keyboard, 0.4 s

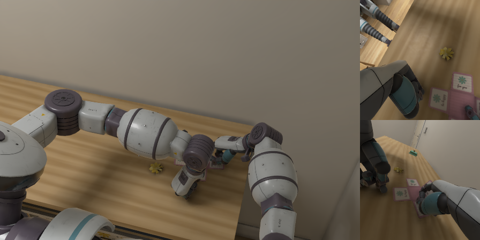R 184 1230 1052, -14 99 -5, -72 -7 69, 0, tips 44 96 117, 40 137 149, 7 49 80. L 88 1219 951, 42 80 43, 68 -59 43, 0, tips 29 -54 100, 26 -58 153, 8 -54 93. Base. Camera 2055, 2 69 73, 100 -3 0

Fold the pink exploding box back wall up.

R> a1 r10 s1 index 0 -1 1 L> r10 index -1 -3 1
